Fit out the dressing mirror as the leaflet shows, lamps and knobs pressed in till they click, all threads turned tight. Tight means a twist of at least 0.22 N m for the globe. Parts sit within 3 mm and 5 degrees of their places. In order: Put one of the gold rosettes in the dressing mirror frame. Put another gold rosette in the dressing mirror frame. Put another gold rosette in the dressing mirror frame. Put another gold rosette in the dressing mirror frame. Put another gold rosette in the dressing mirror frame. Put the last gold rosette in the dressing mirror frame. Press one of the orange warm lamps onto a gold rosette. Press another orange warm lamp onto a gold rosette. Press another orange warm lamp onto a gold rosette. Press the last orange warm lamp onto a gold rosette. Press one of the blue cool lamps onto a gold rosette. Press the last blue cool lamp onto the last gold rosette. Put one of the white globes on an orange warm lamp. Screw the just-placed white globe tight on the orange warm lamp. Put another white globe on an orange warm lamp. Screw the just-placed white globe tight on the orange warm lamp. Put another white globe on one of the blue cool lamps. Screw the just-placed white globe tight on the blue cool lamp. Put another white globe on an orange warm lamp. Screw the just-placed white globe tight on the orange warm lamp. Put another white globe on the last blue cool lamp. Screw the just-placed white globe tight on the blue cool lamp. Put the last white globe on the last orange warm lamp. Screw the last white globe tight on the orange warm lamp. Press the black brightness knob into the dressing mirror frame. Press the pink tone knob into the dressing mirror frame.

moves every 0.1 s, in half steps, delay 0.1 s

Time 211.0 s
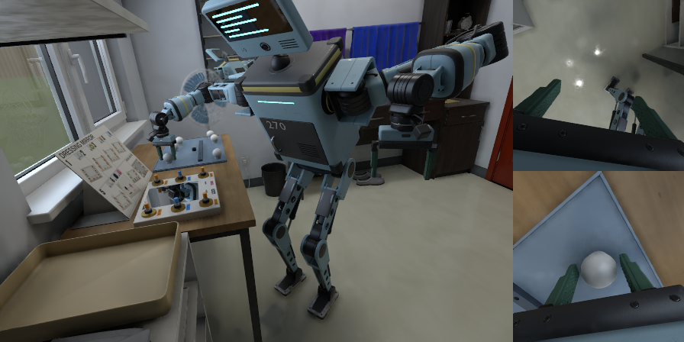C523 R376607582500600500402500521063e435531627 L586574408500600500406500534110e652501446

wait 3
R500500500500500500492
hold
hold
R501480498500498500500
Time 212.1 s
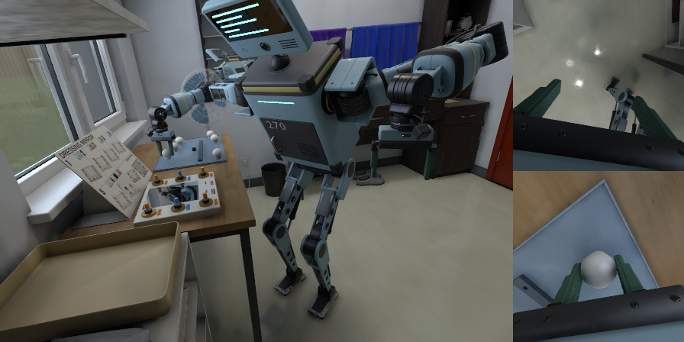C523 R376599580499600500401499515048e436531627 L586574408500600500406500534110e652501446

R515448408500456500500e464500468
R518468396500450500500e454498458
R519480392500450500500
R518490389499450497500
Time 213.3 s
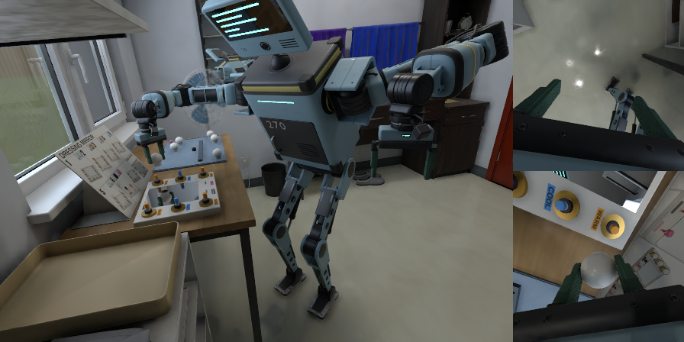C523 R388585514500600500437500422048e409529588 L586574408500600500406500534110e652501446

R520500390500450500500
R519500392498450499500
R519502392498452499500e494496399
R519502392499452502500e502494399
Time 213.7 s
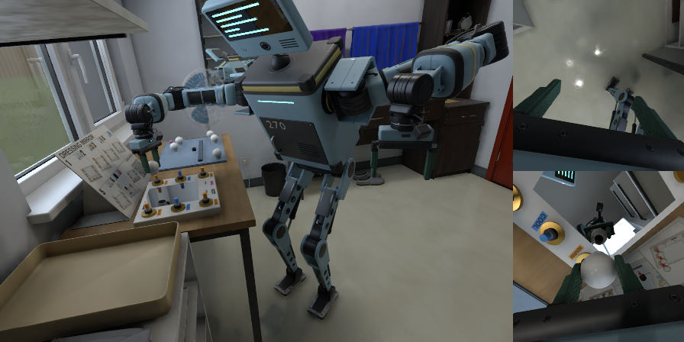C523 R393585490501600500470501404048e405530566 L586574408500600500406500534110e652501446

R520502390499452502500
R520502390498452499500
R519506392498452499500
R519508394500460500500
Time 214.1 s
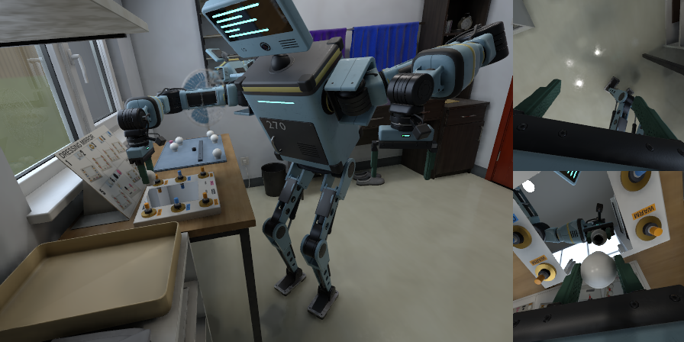C523 R397585467501600500506500400048e407530543 L586574408500600500406500534110e652501446

R518512400499472502500
R513516424499482502500
R507518454499488502500
R502512480500494500500
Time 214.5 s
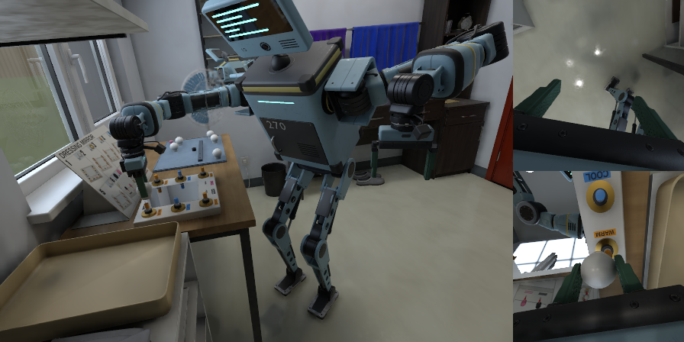C523 R401587446500600500529500404048e415532522 L586574408500600500406500534110e652501446

hold
R500500500
hold
R500502500
R498512499
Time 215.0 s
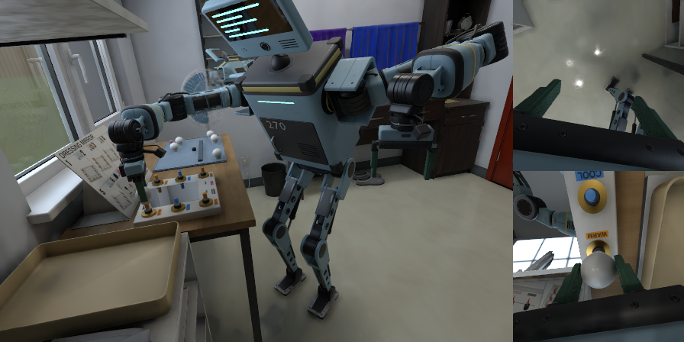C523 R402589443500600500532500405048e417532519 L586574408500600500406500534110e652501446

R498526499
R500532500
R500530500
R500522500
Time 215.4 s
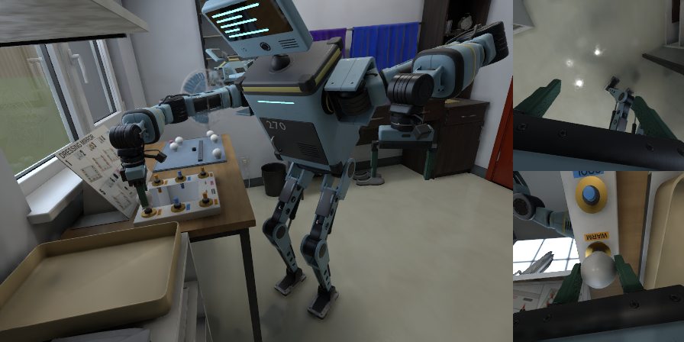C523 R401593443500600500532500405048e417535518 L586574408500600500406500534110e652501446

R500516500499504502500
R500508500499522502500
R500504500500544500500
R500504500500572500500
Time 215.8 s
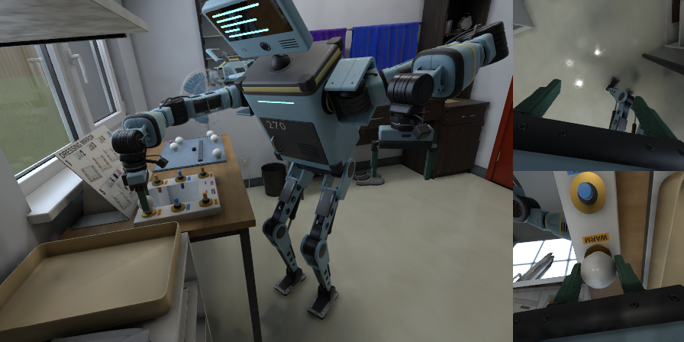C523 R401597443500600500525500403048e417536518 L586574408500600500406500534110e652501446

R500504500500594500500
R500504500500606500500
R500504500500608500500
R502504501500608500500e498494499
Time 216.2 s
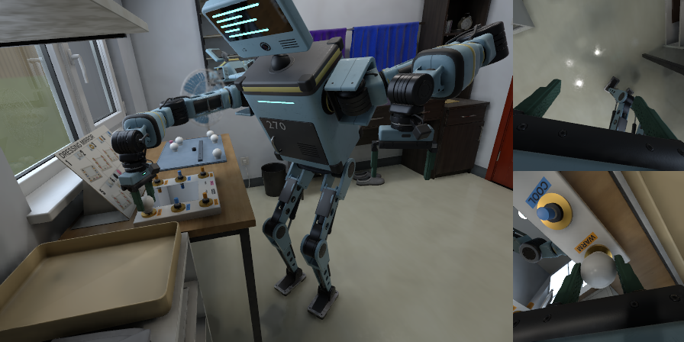C523 R401597443500600500454500411048e417537518 L586574408500600500406500534110e652501446

R502504501500606500500
R502504501502606501500
R501504503502606501500
R502504501500606500500
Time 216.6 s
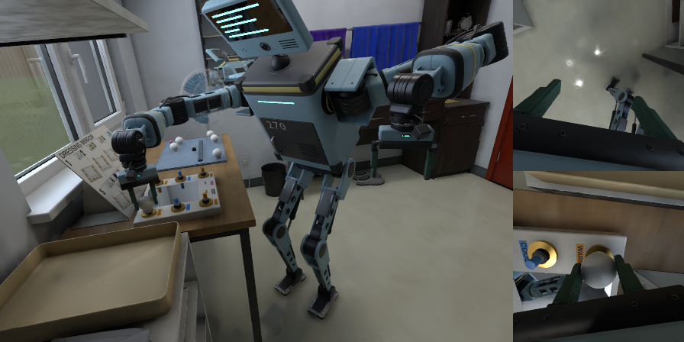C523 R401597443500600500408500460048e417536518 L586574408500600500406500534110e652501446

R502504501500608500500
R503504502502608501500
R503504502502608501500
R503504502502608501500
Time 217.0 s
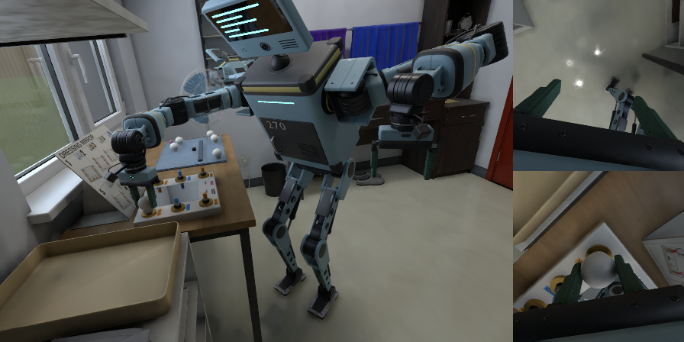C523 R401597443500600499407500537048e417536518 L586574408500600500406500534110e652501446

R503504502503606499500
R503504502503606499500
R503504502502606501500
R504504501502608501500e501496498
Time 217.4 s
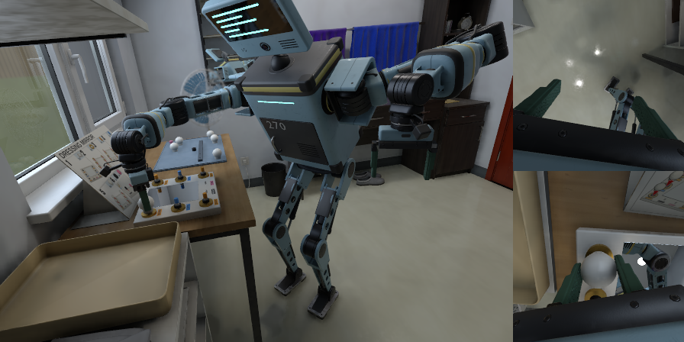C523 R401597443500600499460501592048e417537518 L586574408500600500406500534110e652501446

R504504501503608499500
R504504501501606498500
R504504501501604498500
R504504501501586498500
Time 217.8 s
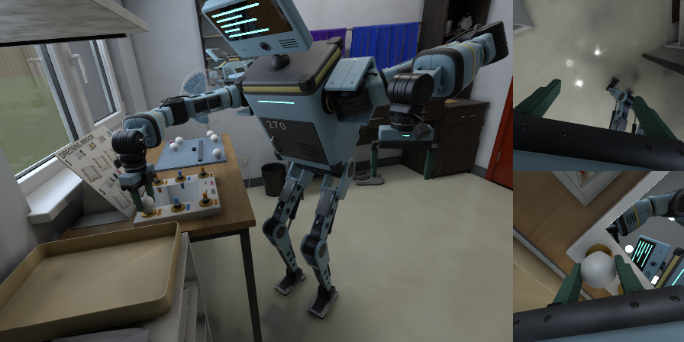C523 R401597443499600499546501589048e417536519 L586574408500600500406500534110e652501446

R504504501501562498500
R503504499501534498500
hold
hold
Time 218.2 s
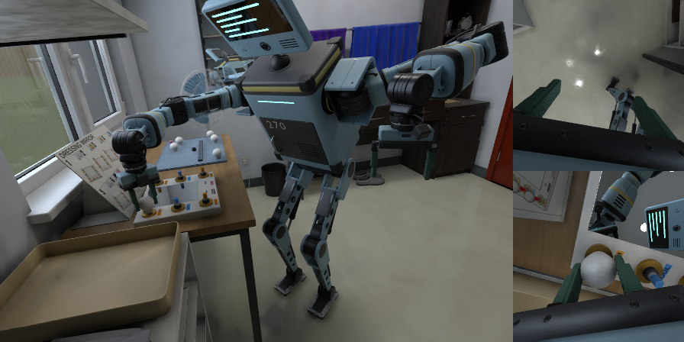C523 R401597443499600499576501566048e417536519 L586574408500600500406500534110e652501446

R500500500500500500500
hold
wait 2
R503502499501478498510
R504502498501452498500
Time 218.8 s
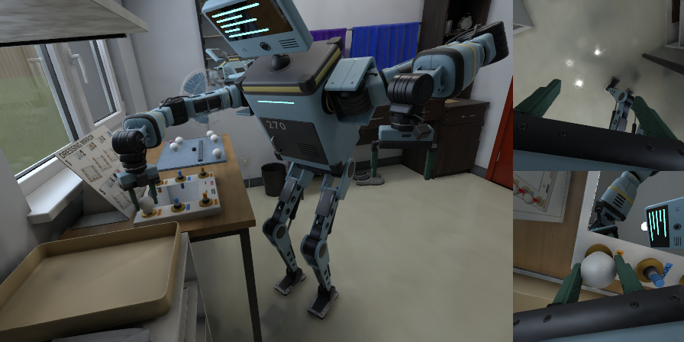C523 R401597443499600499576501565048e417536519 L586574408500600500406500534110e652501446

R503502499501426498500
R500500500500406500500
R500500500500396500500
R500500500498394499500
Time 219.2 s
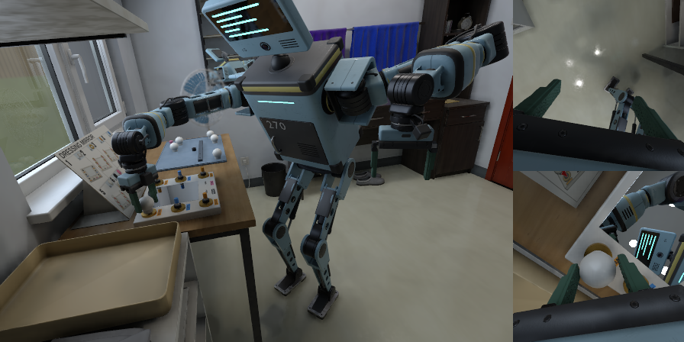C523 R401597443500600500534500594058e417537518 L586574408500600500406500534110e652501446

R500500500498394499500
R499500502500394500500
R500500500500394500500
R500500500500394500500
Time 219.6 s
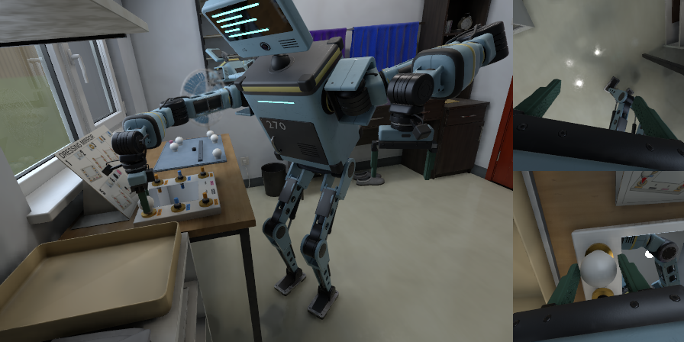C523 R401597443500600500458500591058e417537518 L586574408500600500406500534110e652501446

R500502500498394499500
R500502500498394499500
R500500500500394500500
R500500500500394500500
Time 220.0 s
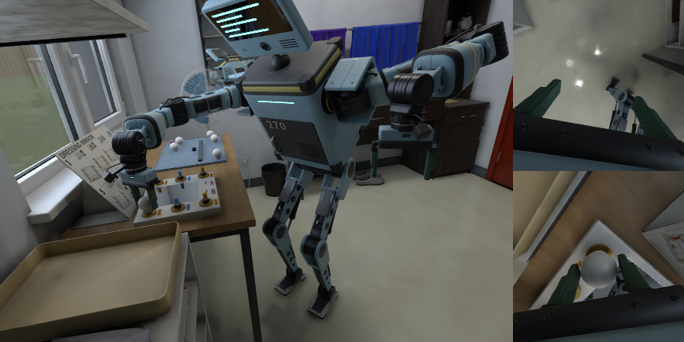C523 R401598443500600500403500525058e417537518 L586574408500600500406500534110e652501446

R500500500500394500500
R500500500500396500500
R500500500500396500500
R500500500498394499500
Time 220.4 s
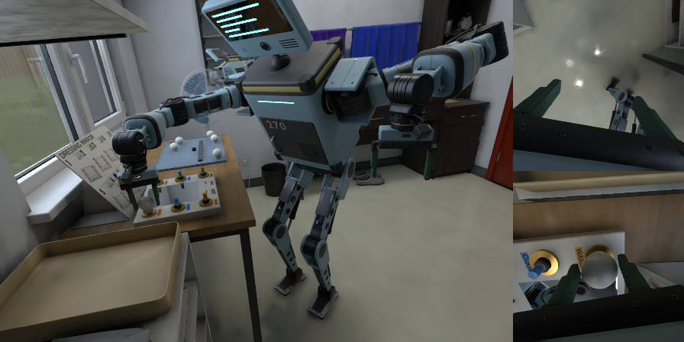C523 R401597443500600500409500458058e417537518 L586574408500600500406500534110e652501446

R500500500499394497500
R500500500501394498500
R501500498500394500500
R500500500500398500500
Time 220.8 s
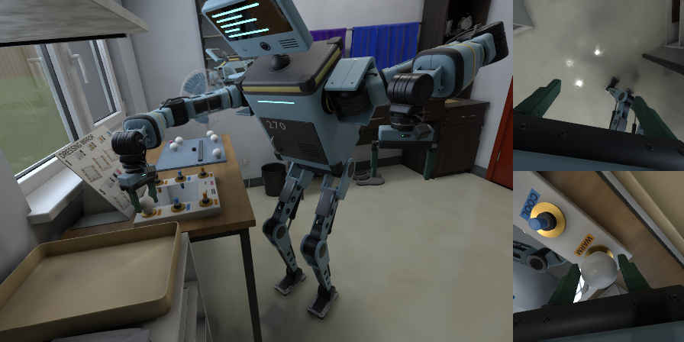C523 R401597443500600500466500406058e417537518 L586574408500600500406500534110e652501446

R500500500500416500500
R500500500500444500485
R500500500500490500500
R500500500500534500500
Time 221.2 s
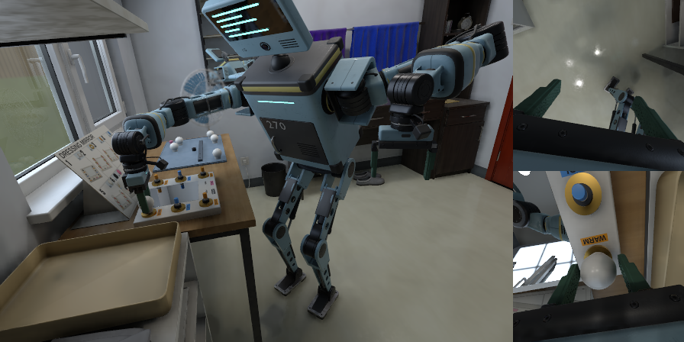C523 R401597443500600500526500403058e417537518 L586574408500600500406500534110e652501446

R500500500500572500500
R500500500500594500500
R500500500500604500500e499494497
R500500500500606500500
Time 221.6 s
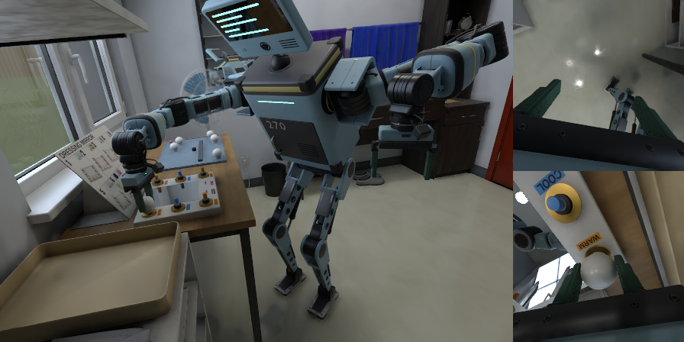C523 R401598443500600500473500404048e417537518 L586574408500600500406500534110e652501446

R500500500500606500500
R499500502502606501500
R501500503502608501500
R501500503502608501500
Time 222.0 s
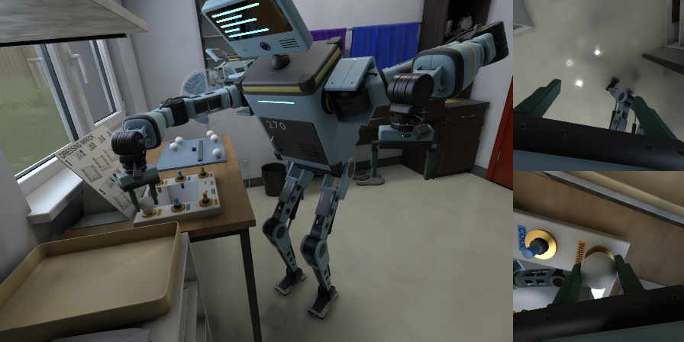C523 R401598443500600500418500443048e417537518 L586574408500600500406500534110e652501446

R501500503502606501500
R501500503502606501500
R503500502502606501500
R503500502502606501500
